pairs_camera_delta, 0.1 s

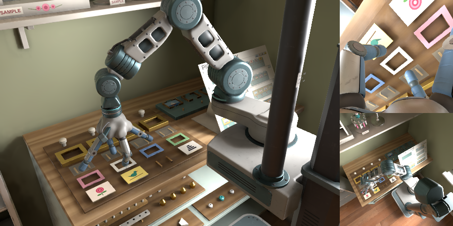R -168 141 948, 4 87 48, -60 -36 71, 59, tips 0 -39 158, 124 0 138, 0 39 158, -124 0 138. Base. Camera 645, -4 -88 -48

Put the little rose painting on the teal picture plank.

position x=-23 y=+26 z=-43 rotation rx=-0.2 ry=-0.2 rz=+0.1 grip=-1 thumb thumb_x=+0 thumb_y=+1 thumb_z=+0 index index_x=+0 index_y=+0 index_z=+0 middle middle_x=+0 middle_y=+0 middle_z=+0 ring ring_x=+0 ring_y=+0 ring_z=+0 | base forward=+0 left=+0 turn_left=+0.0
